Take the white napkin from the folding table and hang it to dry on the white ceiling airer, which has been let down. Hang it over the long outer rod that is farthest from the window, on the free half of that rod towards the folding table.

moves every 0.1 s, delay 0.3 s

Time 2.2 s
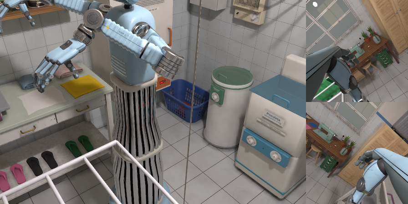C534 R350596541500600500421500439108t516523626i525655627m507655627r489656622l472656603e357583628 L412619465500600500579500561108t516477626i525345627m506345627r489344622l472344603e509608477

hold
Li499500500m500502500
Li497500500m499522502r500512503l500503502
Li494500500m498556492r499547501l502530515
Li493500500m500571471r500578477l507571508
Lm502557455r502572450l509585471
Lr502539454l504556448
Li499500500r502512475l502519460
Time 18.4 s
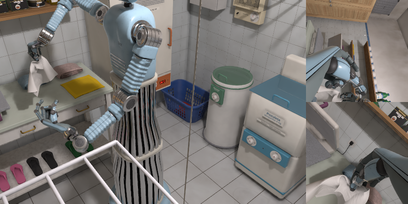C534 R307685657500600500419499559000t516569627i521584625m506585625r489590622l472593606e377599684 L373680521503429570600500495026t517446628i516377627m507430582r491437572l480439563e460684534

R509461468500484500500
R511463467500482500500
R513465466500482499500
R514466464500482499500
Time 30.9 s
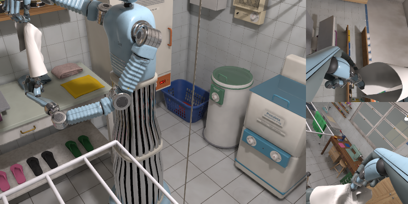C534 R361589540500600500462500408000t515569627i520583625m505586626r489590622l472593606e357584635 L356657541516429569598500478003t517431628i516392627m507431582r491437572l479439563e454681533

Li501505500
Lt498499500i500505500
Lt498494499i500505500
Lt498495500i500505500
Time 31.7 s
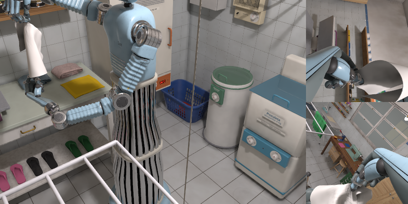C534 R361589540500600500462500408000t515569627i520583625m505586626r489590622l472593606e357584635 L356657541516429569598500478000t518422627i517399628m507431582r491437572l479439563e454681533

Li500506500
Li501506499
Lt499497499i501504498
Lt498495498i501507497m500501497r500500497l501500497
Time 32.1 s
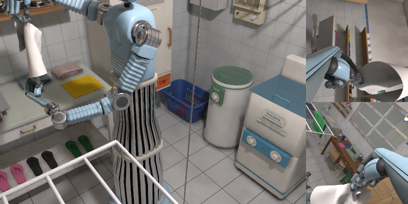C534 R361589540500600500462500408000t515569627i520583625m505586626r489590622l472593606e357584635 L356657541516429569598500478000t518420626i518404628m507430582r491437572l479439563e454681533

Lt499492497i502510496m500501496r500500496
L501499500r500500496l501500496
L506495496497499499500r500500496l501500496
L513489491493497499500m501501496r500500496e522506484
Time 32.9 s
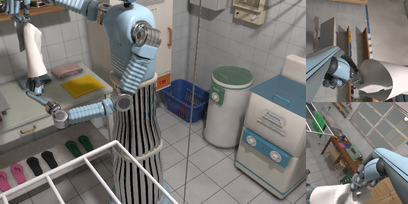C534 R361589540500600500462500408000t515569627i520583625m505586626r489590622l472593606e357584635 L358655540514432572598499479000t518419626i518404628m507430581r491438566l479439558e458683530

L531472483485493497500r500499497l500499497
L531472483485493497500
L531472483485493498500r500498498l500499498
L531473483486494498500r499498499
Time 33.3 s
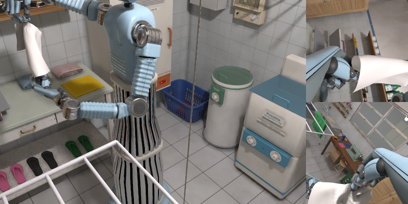C534 R361589539500600500462500408000t515569627i520583625m505586626r489590622l472593606e357584635 L371644532501450587599489493000t519419626i518404628m507430581r491438561l479439553e477682516

L530472484486494497500r499498499
L530472484485493497500
L530472484485493498500
L530473484485494498500
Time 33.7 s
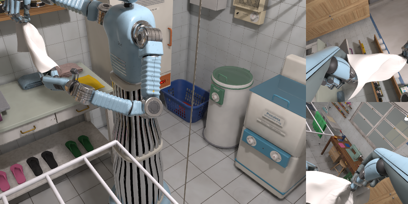C534 R361589539500600500462500408000t515569627i520583625m505586626r489590622l472593606e357584635 L384633525489472595598484507000t519419626i518404628m507430581r491437558l478437551e492674503

L525477487488495497500
L518482491491496498500
L510490495495498499500
L504496498498500500500
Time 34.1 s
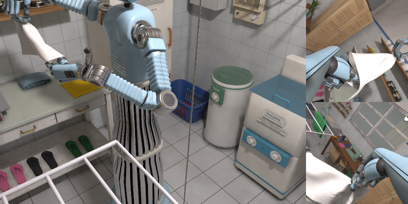C534 R361589540500600500462500408000t515569627i520583625m505586626r489590622l472593606e357584635 L397622518477495597596482522000t519419626i518404628m507430581r490436558l478437551e507660492

hold
hold
hold
hold
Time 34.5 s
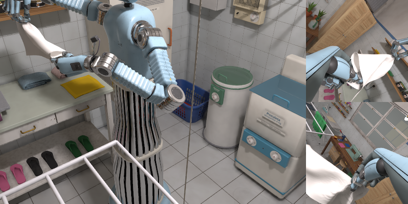C534 R361589540500600500462500408000t515569627i520583625m505586626r489590622l472593606e357584635 L402618516473505596594482527000t519419626i518404628m507430581r490436558l478437551e512654489

hold
hold
hold
hold
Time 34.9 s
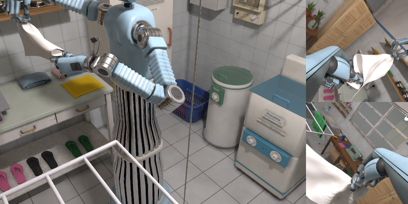C534 R361589539500600500462500408000t515569627i520583625m505586626r489590622l472593606e357584635 L402617516473505596595483527000t519419626i518404628m507430581r490436558l478437551e512654489

hold
hold
hold
hold
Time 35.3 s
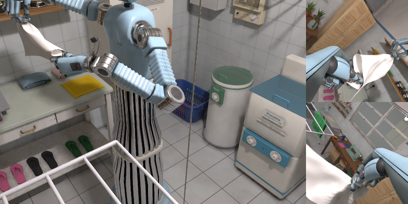C534 R361589540500600500462500408000t515569627i520583625m505586626r489590622l472593606e357584635 L402617516473505596595483527000t519419626i518404628m507430581r490436558l478437551e512654489

hold
hold
hold
Rt502511498i501494498m500497499r500501500l500501500 L499491494496499501500
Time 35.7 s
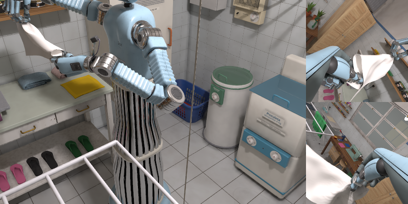C534 R361589540500600500462500408000t515569627i520583625m505586626r489590622l472593606e357584635 L402617516473505596595483527000t519419626i518404628m507430581r490436558l478437551e512654489

Rt501502500i503504501m501509502r499512502l499511503 L498481487492499501500
Rt501486501i504527505m501527504r499530502l498526504 L498474481489498501500
Rt501477501i504546503m501542502r500536500l499532500 L498469478487498502500
Rt500478500r501524499l502528497 L498466476485498502500
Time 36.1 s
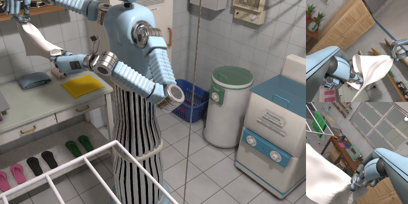C534 R361589540500600500462500408000t515569627i521584625m505586626r489591622l472594606e357584635 L402615514473508596595485528000t519419626i518404628m507430581r490436558l478437551e511653488

Ri500521498m500519498r500514498l502517496 L499466475485498502500
Rl502508498 L501468475485498502500
R500500502m500503499r500504499 L504470473485497502500
R497499508 L508473471485495503500
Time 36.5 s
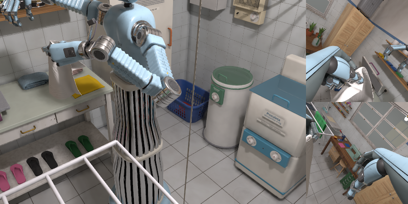C534 R361589539500600500462500408064t516548628i525628629m507628629r489628624l472631608e357584635 L401602503470527591594493533000t519419626i518404628m507430581r490436558l478437551e507641481

R494497516l500501500 L511476471484493504500
R492495524 L514479470484492504500
R490494528 L517481469485492504500
R489494529 L518483468485492504500
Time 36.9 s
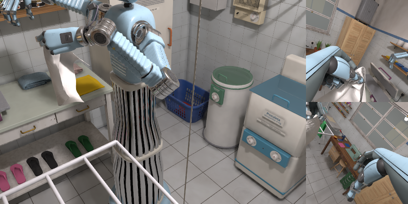C534 R360588542500600500462500408069t516546628i524632628m507632627r489633622l473635606e357584636 L403591490464546581592504539000t518419626i518404628m507430581r490436558l478437551e505629478

R489494529 L519485466484492504500
R489494529 L519485466484492504500
R489494529 L519485467485492504500
R491495524 L519485467485492504500
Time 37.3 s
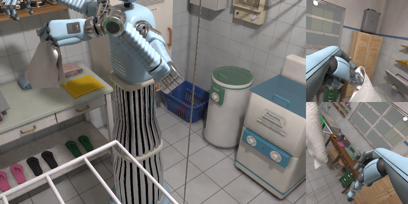C534 R355586554500600500462500408069t516546628i524632628m507632627r489633622l473636606e358585646 L410583475452561562586520547000t518419626i518404628m507430581r490436558l478437551e509623478

R494497517e507498514 L519486468485492504500
R497499508 L520487467484492504500
L520487466484492504500
L521488467485491504500
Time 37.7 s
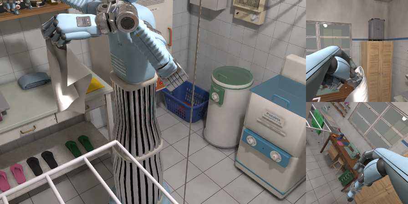C534 R351584565500600500462500408069t516546628i524632628m507632627r489633622l473636606e361586656 L419577459442571540578537550000t518419626i519404628m507430581r490436558l478437551e513621479

L522490468485491504500
L525491468487491502500
L528492466490490500500
L532495464492490498500
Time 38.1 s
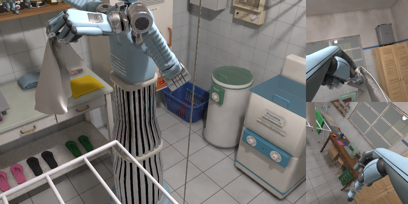C534 R350584566500600500462500408069t516546628i524632628m507632627r489633622l473636606e363586658 L428572443434574515570553549000t518420626i519404628m507430581r490436558l478437551e515621479

L534497463493489496500
L535498464493488496500
L536499465494489496500
L536500465494489496500
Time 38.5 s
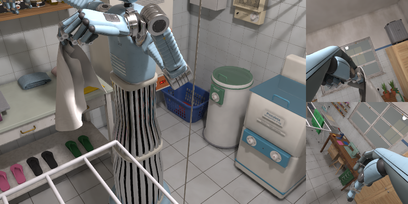C534 R350584566500600500462500408069t516546628i524632628m507632627r489633622l473636606e363586658 L441569427434575494563560550000t518420626i519404628m507430581r490436558l478437551e517620480

L536500465494488496500
L536500464493488496500
L536500464493489496500
L536500465494489496500
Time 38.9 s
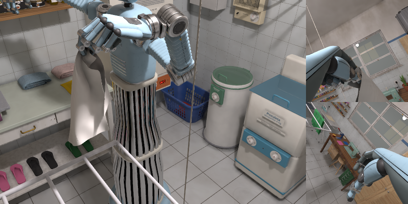C534 R350584566500600500462500408069t516546628i524632628m507632627r489633622l473636606e363586658 L458569410441577476558561554000t518420626i519404628m507430581r490436558l478437551e521617481

L535500466494488497500e504487501
L528500472495490497500
L520500480496493498500
L510499490498496499500
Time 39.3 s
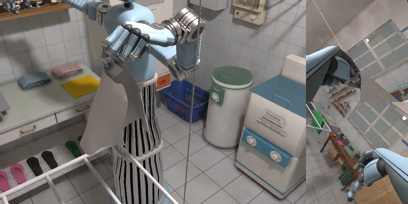C534 R350584566500600500462500408069t516546628i524632628m507632627r489633622l473636606e363586658 L475569394451577460552563557000t518420626i519404628m507430581r490436558l478437551e522612482

hold
hold
hold
hold
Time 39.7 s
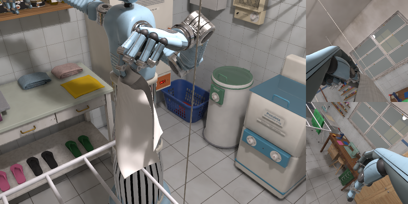C534 R351584566500600500462500408069t516546628i524632628m507632627r489633622l473636606e363586658 L482569386457577453549564559000t518420626i519404628m507430581r490436558l478437551e522609482

hold
L500500500
hold
hold
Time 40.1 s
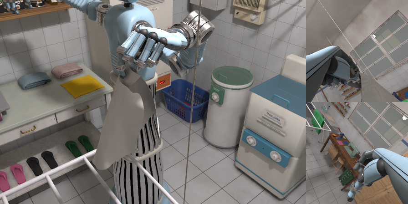C534 R351584566500600500462500408069t516546628i524632628m507632627r489633622l473636606e363586658 L482569386457577452549564559000t518420626i519404628m507430581r490436558l478437551e522609482

hold
hold
hold
hold
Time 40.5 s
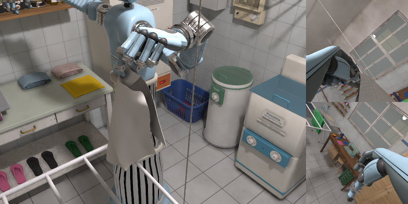C534 R350584566500600500462500408069t516546628i524632628m507632627r489633622l473636606e363586658 L482569386457577452549564559000t518420626i519404628m507430581r490436558l478437551e522609482

hold
hold
hold
hold
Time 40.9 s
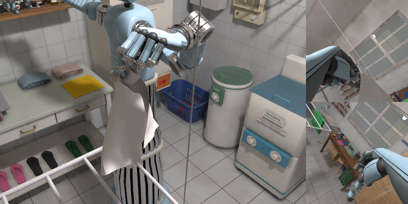C534 R351584566500600500462500408069t516546628i524632628m507632627r489633622l473636606e363586658 L482569386457577452549564559000t518420626i519404628m507430581r490436558l478437551e522609482

hold
hold
hold
hold
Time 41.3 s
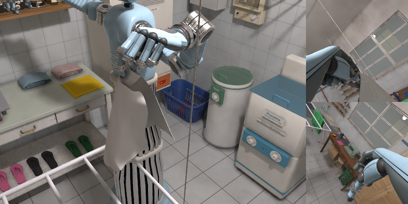C534 R351584566500600500462500408069t516546628i524632628m507632627r489633622l473636606e363586658 L482569386457577452549564559000t518420626i519404628m507430581r490436558l478437551e522609482

hold
hold
hold
hold
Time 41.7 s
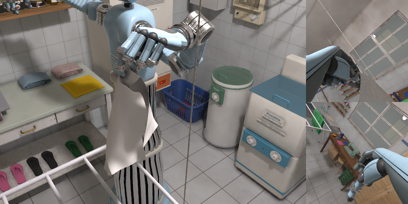C534 R351584566500600500462500408069t516546628i524632628m507632627r489633622l473636606e363586658 L482569386457577452549564559000t518420626i519404628m507430581r490436558l478437551e522609482

hold
hold
hold
hold
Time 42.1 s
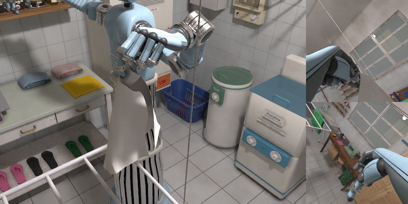C534 R351584566500600500462500408069t516546628i524632628m507632627r489633622l473636606e363586658 L482569386457577452549564559000t518420626i519404628m507430581r490436558l478437551e522609482

hold
hold
hold
hold
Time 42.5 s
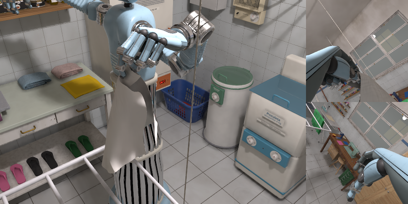C534 R351584566500600500462500408069t516546628i524632628m507632627r489633622l473636606e363586658 L482569386457577452549564559000t518420626i519404628m507430581r490436558l478437551e522609482

hold
hold
hold
hold
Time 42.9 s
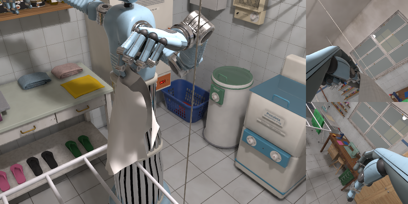C534 R351584566500600500462500408069t516546628i524632628m507632627r489633622l473636606e363586658 L482569386457577452549564559000t518420626i519404628m507430581r490436558l478437551e522609482

hold
hold
hold
hold
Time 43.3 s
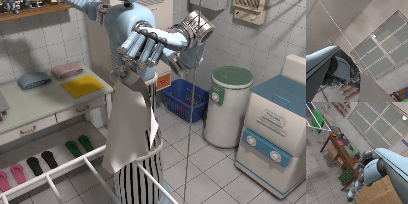C534 R351584566500600500462500408069t516546628i524632628m507632627r489633622l473636606e363586658 L482569386457577452549564559000t518420626i519404628m507430581r490436558l478437551e522609482

hold
hold
hold
hold
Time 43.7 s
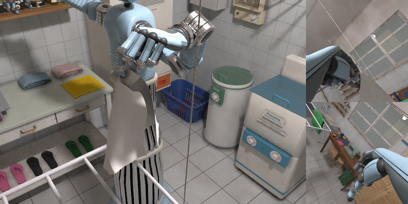C534 R351584566500600500462500408069t516546628i524632628m507632627r489633622l473636606e363586658 L482569386457577452549564559000t518420626i519404628m507430581r490436558l478437551e522609482

hold
hold
hold
hold
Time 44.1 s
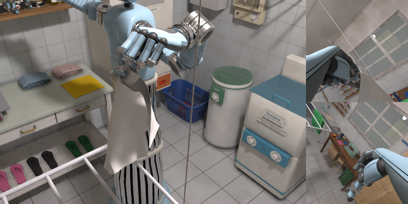C534 R351584566500600500462500408069t516546628i524632628m507632627r489633622l473636606e363586658 L482569386457577452549564559000t518420626i519404628m507430581r490436558l478437551e522609482

hold
hold
hold
hold
